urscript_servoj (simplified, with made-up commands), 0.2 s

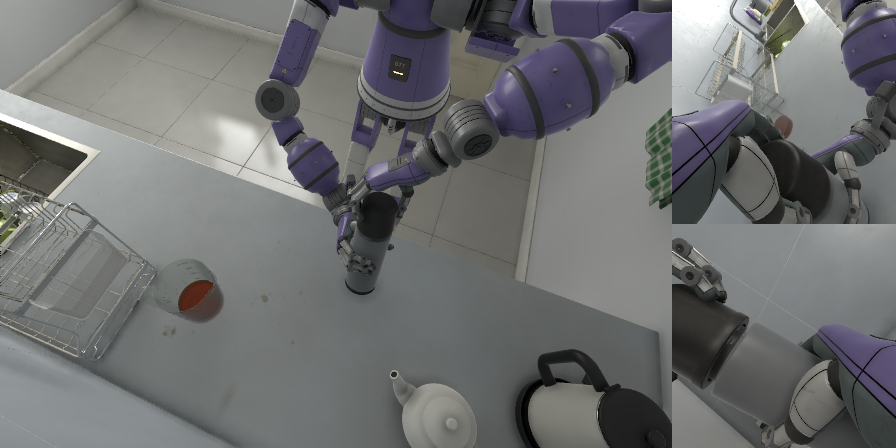R joints 58 15 -97 70 90 56 52, 502 115 167, 28 94 21, 91 -33 25, 50, tips 14 13 126, 20 80 124, 3 75 126, -13 79 122. L joints 142 40 -141 116 104 -17 -19, 462 88 271, 31 5 -95, -25 97 -3, 65, tips 17 -7 124, 22 -86 125, 5 -87 125, -12 -81 121. Torso joints 521. Camera 814 129 835, -45 -16 -88, -38 92 2
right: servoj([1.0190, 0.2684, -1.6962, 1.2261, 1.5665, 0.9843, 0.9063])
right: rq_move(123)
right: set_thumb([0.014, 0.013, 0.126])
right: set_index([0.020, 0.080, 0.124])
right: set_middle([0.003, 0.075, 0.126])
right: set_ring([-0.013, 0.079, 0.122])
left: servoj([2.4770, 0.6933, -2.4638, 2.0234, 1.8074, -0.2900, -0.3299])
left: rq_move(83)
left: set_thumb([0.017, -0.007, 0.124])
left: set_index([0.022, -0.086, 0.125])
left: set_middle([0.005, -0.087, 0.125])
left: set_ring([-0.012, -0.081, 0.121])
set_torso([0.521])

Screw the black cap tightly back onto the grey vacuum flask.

right: servoj([1.0520, 0.2876, -1.7286, 1.2291, 1.5325, 0.9497, 0.9644])
right: rq_move(163)
right: set_thumb([0.017, 0.059, 0.116])
right: set_index([0.020, 0.047, 0.117])
right: set_middle([0.004, 0.057, 0.119])
right: set_ring([-0.012, 0.067, 0.120])
left: servoj([2.2290, 0.7952, -2.1310, 1.8982, 2.0152, -0.6301, -0.8500])
left: rq_move(124)
left: set_thumb([0.022, -0.070, 0.100])
left: set_index([0.020, -0.048, 0.116])
left: set_middle([0.005, -0.067, 0.120])
left: set_ring([-0.010, -0.073, 0.120])
